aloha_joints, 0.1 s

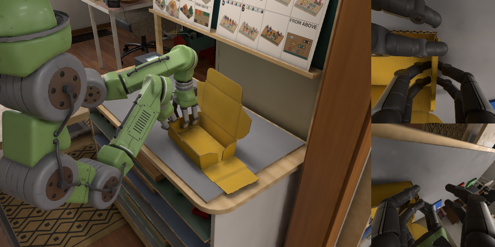R joints -28 -20 52 83 48 -93 -40, 480 107 92, 34 56 -76, -23 83 51, 50, tips 18 -33 146, 18 33 147, -18 32 147, -18 -27 146. L joints -14 9 51 44 47 -131 -33, 562 75 43, 0 0 -100, 8 100 0, 5, tips 18 12 146, 18 -9 145, -18 -10 146, -18 12 144. Torso joints 668. Base. Camera -8 -737 718, 48 68 -56, 81 -59 -2
[-0.250, 0.161, 0.891, 0.762, 0.826, -2.281, -0.573, 0.04, 0.018, 0.012, 0.146, 0.018, -0.009, 0.145, -0.018, -0.010, 0.146, -0.018, 0.012, 0.144, -0.485, -0.352, 0.902, 1.441, 0.833, -1.628, -0.692, 0.40, 0.018, -0.033, 0.146, 0.018, 0.033, 0.147, -0.018, 0.032, 0.147, -0.018, -0.027, 0.146, 0.668, 0.000, 0.000, 0.000]

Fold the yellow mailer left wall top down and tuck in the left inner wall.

[-0.249, 0.163, 0.892, 0.760, 0.828, -2.284, -0.572, 0.00, 0.018, 0.004, 0.143, 0.018, 0.002, 0.141, -0.018, -0.003, 0.143, -0.018, 0.005, 0.142, -0.478, -0.345, 0.884, 1.422, 0.841, -1.613, -0.706, 0.40, 0.018, -0.033, 0.146, 0.018, 0.033, 0.147, -0.018, 0.033, 0.147, -0.018, -0.048, 0.148, 0.667, 0.000, 0.000, 0.000]
